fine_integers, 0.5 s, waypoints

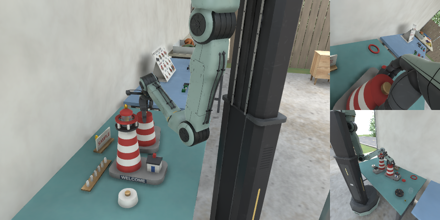R 191 -478 193, 1 -1 -100, -22 -98 1, 90, tips 20 -1 149, 31 109 150, 8 108 150, -13 51 68. Base. Camera 475 758 810, -28 -86 -42, -95 30 1
19082,-47821,19287,31147,-3468,165,9030,2009,-84,14877,3082,10888,15032,817,10824,14988,-1347,5119,6848,0,0,0

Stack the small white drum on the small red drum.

19582,-47623,22110,31113,-3535,114,9059,1948,-52,14926,3083,11201,14983,819,11111,14990,-1339,4855,7861,1,1,1
